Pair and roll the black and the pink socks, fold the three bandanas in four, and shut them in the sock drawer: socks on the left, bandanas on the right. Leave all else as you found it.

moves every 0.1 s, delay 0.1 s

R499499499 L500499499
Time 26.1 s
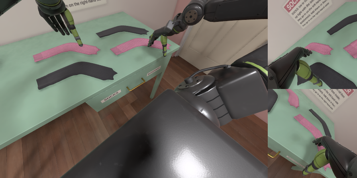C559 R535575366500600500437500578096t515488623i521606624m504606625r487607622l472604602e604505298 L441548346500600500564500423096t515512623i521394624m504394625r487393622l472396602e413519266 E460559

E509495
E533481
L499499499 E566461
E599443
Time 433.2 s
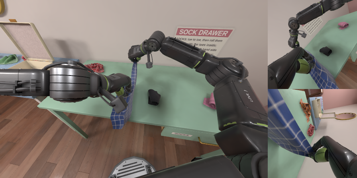C545 R506568391510577563401500515000t514542624i522549625m507549626r488547621l473549609e586544319 L494568313512598518447522418000t513450620i517443626m504445625r488451622l473449609e397527281 E488545

R479479504506500499500e480488506 L479479502
R479479504505500500500e480486505 L479479502
R480479504505500500500e481489504 L479479502
R480479505505500499500 L480479502
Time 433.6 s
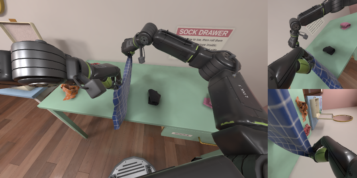C545 R497559393511571569401501515000t514542624i522549625m507549626r488547621l473549609e578539321 L485559315512598518447522418000t513450620i517443626m504445625r488451622l473449609e389526273 E488545

R480480505505500499500 L480479502
R480480504506500500500 L480479501
R480479504506500500500 L479479501
R480479505505500499500 L480479501
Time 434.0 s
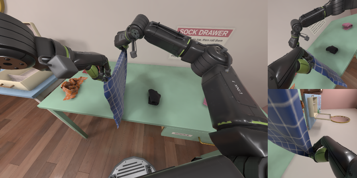C545 R487549396512565575401500515000t514542624i522549625m507549626r488547621l473549609e569535323 L475549316513598518447522418000t513450620i517443626m504445625r488451622l473449609e384525266 E488545

R480480505505500499500 L479480502
R479481505505500500500 L478480502501500500500e492499485
R478484506505500500500 L477483502503501498500
R478487506504499499500 L477486501505501497500
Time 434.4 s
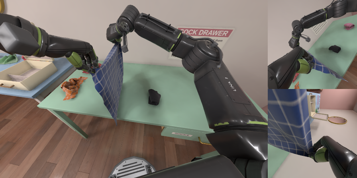C545 R478541399512560579401500515000t514542625i522549625m507549626r488547621l473549609e558531323 L465540318513597519447523418000t513450620i517443626m504445625r488451622l473449609e381525259 E488545

R482490505503499499500 L481491500505500497500
R489493503503500500500 L488494500504500498500
R496497501 L496497499
L501498499
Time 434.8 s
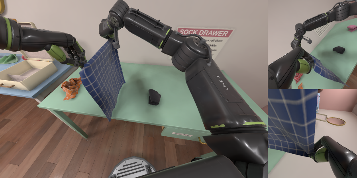C545 R470536402513556582401501515000t514542625i522549625m507549626r488547621l473549609e549529323 L457536319517595525447530421000t513450620i517443626m504445625r488451622l473449609e377529253 E488545

R503499500
hold
hold
hold
